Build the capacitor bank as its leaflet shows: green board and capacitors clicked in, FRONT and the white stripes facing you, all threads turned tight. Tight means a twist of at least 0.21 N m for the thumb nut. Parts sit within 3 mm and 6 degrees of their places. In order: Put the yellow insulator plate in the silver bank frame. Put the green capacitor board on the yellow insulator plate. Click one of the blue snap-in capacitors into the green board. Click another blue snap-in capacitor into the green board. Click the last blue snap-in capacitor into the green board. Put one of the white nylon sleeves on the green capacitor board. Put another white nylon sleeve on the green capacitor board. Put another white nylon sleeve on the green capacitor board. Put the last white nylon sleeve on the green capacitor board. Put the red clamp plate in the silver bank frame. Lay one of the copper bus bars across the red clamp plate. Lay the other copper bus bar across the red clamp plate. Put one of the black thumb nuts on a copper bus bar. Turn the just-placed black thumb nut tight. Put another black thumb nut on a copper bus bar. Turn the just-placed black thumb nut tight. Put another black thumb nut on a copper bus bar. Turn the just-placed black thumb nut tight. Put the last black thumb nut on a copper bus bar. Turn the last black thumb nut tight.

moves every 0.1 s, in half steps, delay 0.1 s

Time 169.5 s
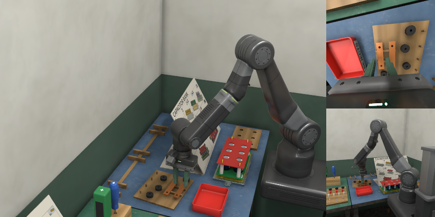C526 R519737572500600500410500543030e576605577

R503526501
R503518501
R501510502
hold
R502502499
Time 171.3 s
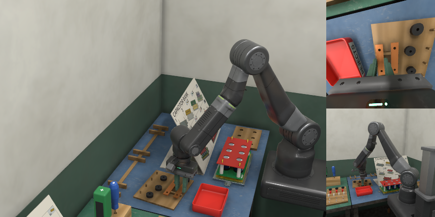C526 R519743571500600500410500544019e573608576

R540442541500530500500
R557442559500538500500
R566448568500542500500
R571456575500544500500
R571462575500542500500
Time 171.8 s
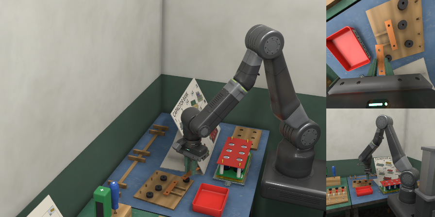C526 R530729583500600499426500567019e587597586

R573466576502542499500
R573470576501544497500
R574472578499542498500
R574476578500542500500
R574478578502542499500
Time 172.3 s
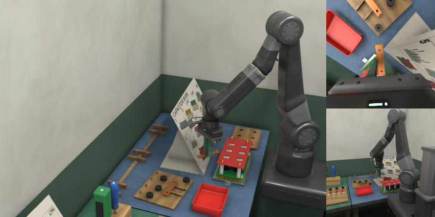C526 R549720603500600499457501591019e606588597

R574480578502542499500
R575484580502542499500
R575488580502544499500
R575492580502544499500
R575498580502542499500
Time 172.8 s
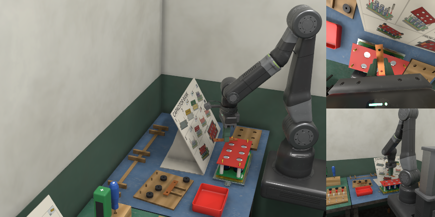C526 R569715624499600499496501600019e624585603

R571510577502540499500
R562522569501538497500
R543530549499528498500
R522534526500518500500
R508524510502508499500
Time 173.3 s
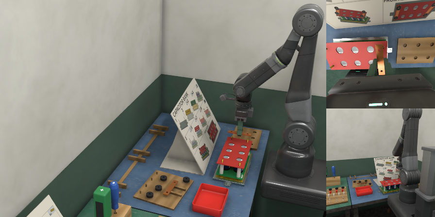C526 R586719641500600499530501595019e626585606

hold
hold
hold
hold
hold
R497500499
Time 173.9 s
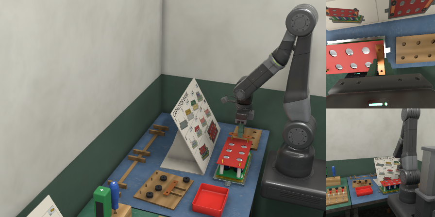C526 R587722643500600500534500594019e622585608

hold
hold
R500500500
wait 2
R500506500
R500512500
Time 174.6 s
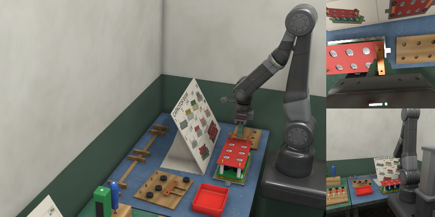C526 R587722643500600500534500594019e622585608

R500514500
R500512500
R500510500
R502508499
R502506499
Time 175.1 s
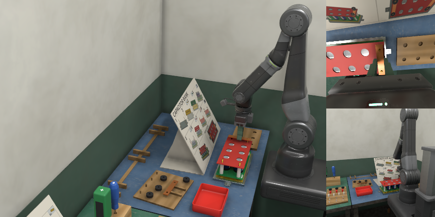C526 R587726643500600500534500594019e618586610

hold
hold
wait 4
R502498499
hold
hold
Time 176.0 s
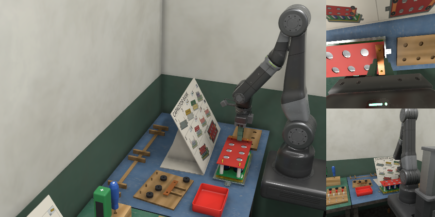C526 R587726643500600500534500594019e617586611

hold
R499502498
R499506498
R500508500
R500508500
R500506500
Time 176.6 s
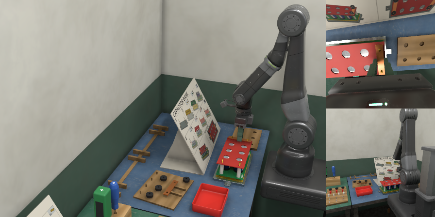C526 R587727643500600500534500594019e616586611

R502504499500500500510
R502502499
hold
hold
hold
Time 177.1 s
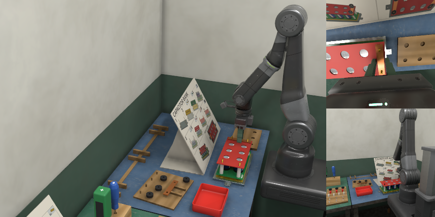C526 R587728643500600500534500594029e614587612

hold
R497478497
R490454489
R469438471500496500500
R445438452500490500500
R429448438500472500500
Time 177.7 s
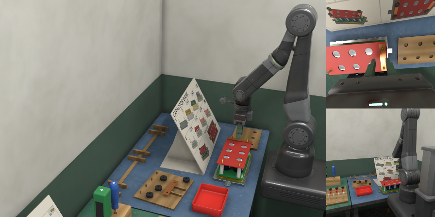C526 R584720640500600500533500594029e624585607

R422464430500454500500
R417482425498446501500
R414494424498444501500
R414504424498444501500
R414510424498442501500
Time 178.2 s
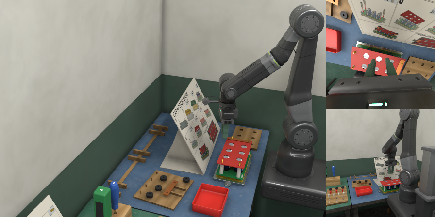C526 R564712622500600500495500600029e623585603

R414514424498442501500
R414516424498444501500
R414516424498444501500
R415516426500444500500
R415518426500444500500
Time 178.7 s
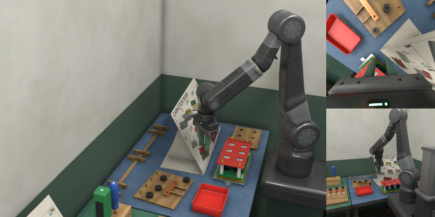C526 R541715602501600500446500584029e604589596

R415522428499444503500
R419532431498446501500
R424544434498450501500
R431558442498470501500
R443566452499490503500
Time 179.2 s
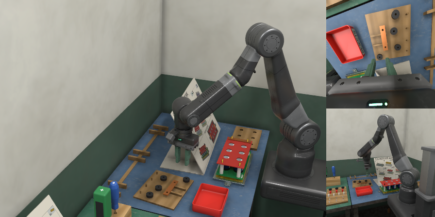C526 R518723583501600500412501548029e584599586

R464562470
R485548486
R497524497
hold
R503500501
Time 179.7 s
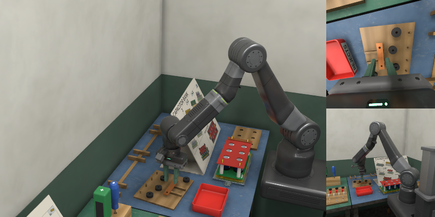C526 R509736575500600500410500544029e571608580

hold
hold
hold
R503496503
R506496504
hold
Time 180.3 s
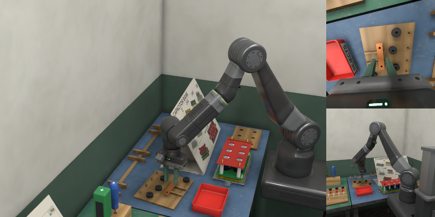C526 R509736575500600500410500544029e571608580

R503498501
hold
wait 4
R503510501
R503522501500498500500
R503530501
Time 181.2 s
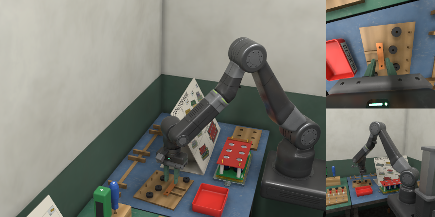C526 R510737576500600500410500544029e571609580

R501526502
R503518501
R503510501
R503504501
hold
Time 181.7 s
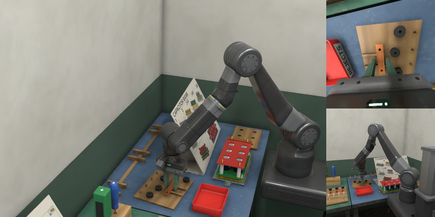C526 R510743576500600500410500543029e567612578

hold
R503498501500500500471
hold
hold
hold
hold
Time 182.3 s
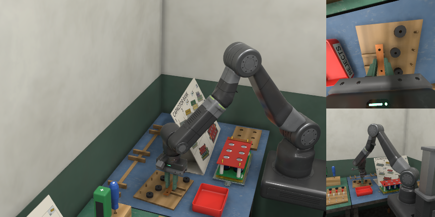C526 R510744576500600500410500543019e567612578

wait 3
R503482501500504500500
R507464502500512500500
R527446510500528500500
R550436516500544500500
R570436524500556500500
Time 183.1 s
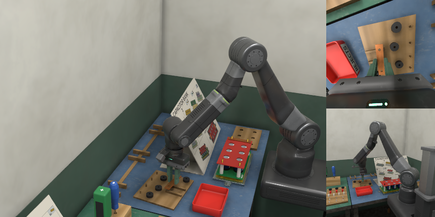C526 R513736577501600500417500556019e572608580

R587444529500560500500
R594456533500562500500
R599462533500564500500
R601466534500564500500
R601470534499564498500
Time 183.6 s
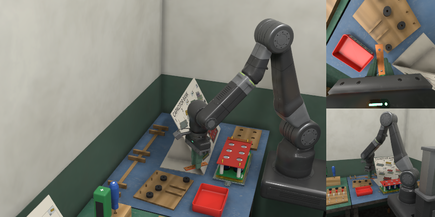C526 R537723584499600500460500592019e593594587

R601478534499564498500
R601484534499562498500
R600490533500560500500
R592500531502558499500
R566514524502542499500
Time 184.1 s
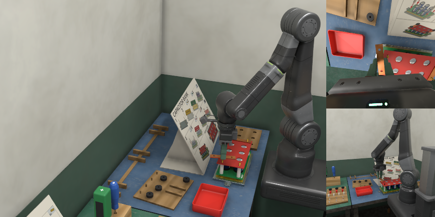C526 R563718593499600500517501599019e617586595

R538524512499526498500
R517518505499512498500
hold
hold
hold
hold
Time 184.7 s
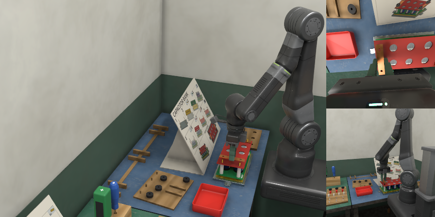C526 R571722596500600500533500594019e620585596

hold
R498500501
R497502499
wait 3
R501504502
R501510502
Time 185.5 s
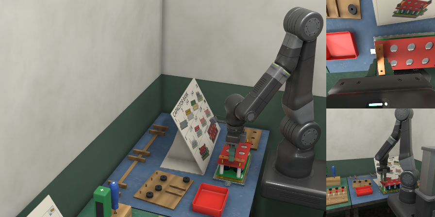C526 R570722595500600500533500594019e619585596

R501512502
R500512500
R500512500
R500510500
hold
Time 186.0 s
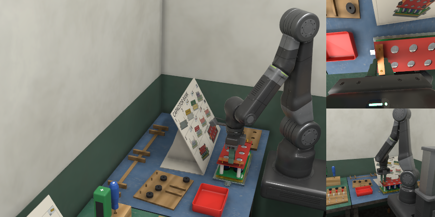C526 R570725595500600500533500594019e615586595

hold
hold
R501502502
R501504502
R501508502
R500510500
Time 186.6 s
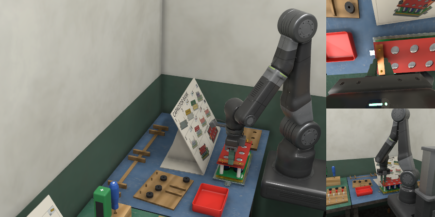C526 R570727596500600500533500594019e614587594

hold
R502504499500502500510
hold
hold
hold
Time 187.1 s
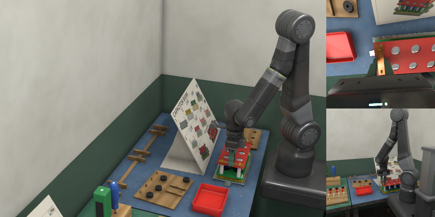C526 R570728595500600500534500594027e612587593

hold
hold
R496478501500492500500
R485458499500482500511
R454456495500470500500
R420470490500458500500
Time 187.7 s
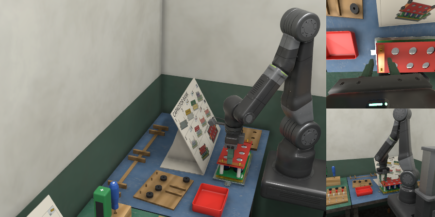C526 R568723595500600500525500597040e616586595

R400494486500450500500
R395514484500448500500
R395530486500448500500
R398538487501450502500
R407548488499450503500
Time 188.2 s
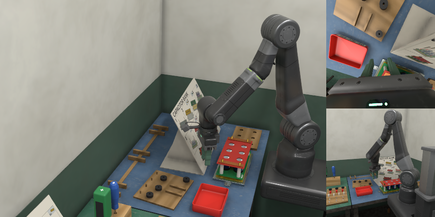C526 R541725592501600500480500598040e599591591

R419554488498454501500
R444550492500466500500
R471540497501478502500
R491522499
hold
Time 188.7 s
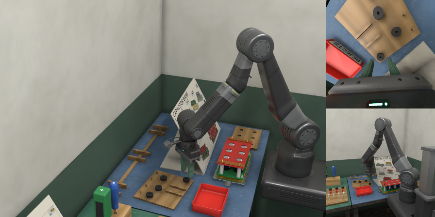C526 R526737589501600500450500587040e578602587

hold
R503498501500500500500
R503498501
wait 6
R504498501
hold
R503498501
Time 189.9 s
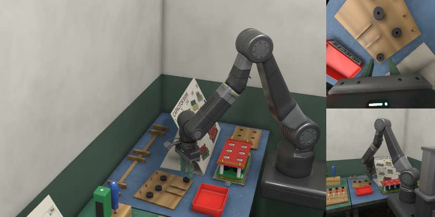C526 R526737589500600500450500587040e578602587

hold
hold
R503512501
R502526499
R502534499
R502532499
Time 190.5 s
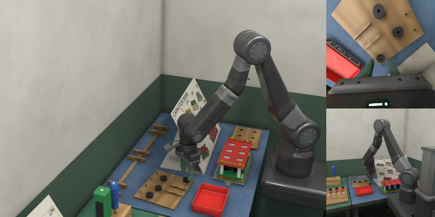C526 R526741589500600500450500587040e576604586

R503524501
R501512502
hold
R503500501
R503500501500500500460
hold
